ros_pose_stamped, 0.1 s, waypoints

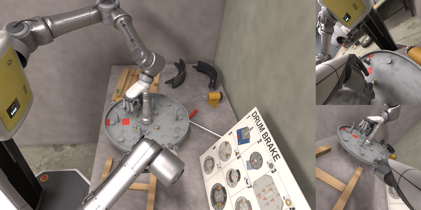R 636 -199 79, 0 1 -100, 17 99 1, 39, tips 31 105 101, 29 155 105, 5 166 110, -19 156 105. L 532 106 105, 7 -12 -99, 85 53 0, 11, tips 16 -31 122, 18 -70 123, 7 -47 80, -11 -43 71. Base. Camera 588 -667 804, 4 76 -65, 100 -5 0
right_pose: {position: {x: 0.6356, y: -0.1991, z: 0.0786}, orientation: {x: -0.085, y: -0.996, z: -0.007, w: 0.000}}
right_gripper: {position: 0.0390}
right_thumb: {thumb_x: 0.0305, thumb_y: 0.1049, thumb_z: 0.1008}
right_index: {index_x: 0.0292, index_y: 0.1546, index_z: 0.1049}
right_middle: {middle_x: 0.0049, middle_y: 0.1656, middle_z: 0.1100}
right_ring: {ring_x: -0.0194, ring_y: 0.1561, ring_z: 0.1054}
left_pose: {position: {x: 0.5317, y: 0.1064, z: 0.1052}, orientation: {x: 0.484, y: 0.872, z: -0.034, w: 0.061}}
left_gripper: {position: 0.0108}
left_thumb: {thumb_x: 0.0165, thumb_y: -0.0313, thumb_z: 0.1223}
left_index: {index_x: 0.0179, index_y: -0.0701, index_z: 0.1232}
left_middle: {middle_x: 0.0066, middle_y: -0.0465, middle_z: 0.0798}
left_ring: {ring_x: -0.0107, ring_y: -0.0433, ring_z: 0.0710}
base: {forward: 0.0000, left: 0.0000, turn_left: 0.000}

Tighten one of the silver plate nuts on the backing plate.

right_pose: {position: {x: 0.6355, y: -0.1993, z: 0.0776}, orientation: {x: -0.089, y: -0.996, z: -0.003, w: -0.001}}
right_gripper: {position: 0.0377}
right_thumb: {thumb_x: 0.0307, thumb_y: 0.1050, thumb_z: 0.1009}
right_index: {index_x: 0.0292, index_y: 0.1550, index_z: 0.1047}
right_middle: {middle_x: 0.0051, middle_y: 0.1625, middle_z: 0.1131}
right_ring: {ring_x: -0.0191, ring_y: 0.1556, ring_z: 0.1062}
left_pose: {position: {x: 0.5313, y: 0.1060, z: 0.0944}, orientation: {x: 0.489, y: 0.870, z: -0.032, w: 0.061}}
left_gripper: {position: 0.0106}
left_thumb: {thumb_x: 0.0161, thumb_y: -0.0318, thumb_z: 0.1215}
left_index: {index_x: 0.0178, index_y: -0.0698, index_z: 0.1231}
left_middle: {middle_x: 0.0072, middle_y: -0.0475, middle_z: 0.0790}
left_ring: {ring_x: -0.0107, ring_y: -0.0439, ring_z: 0.0709}
base: {forward: 0.0002, left: 0.0002, turn_left: 0.000}
